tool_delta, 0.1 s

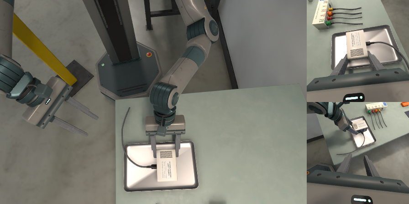R -232 564 137, 46 86 -24, -46 0 -89, 49. L 12 723 62, 2 82 -57, -100 0 -3, 70. Camera 751, -5 94 35, 100 5 0

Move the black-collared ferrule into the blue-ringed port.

R500500500 L499500501500500500526
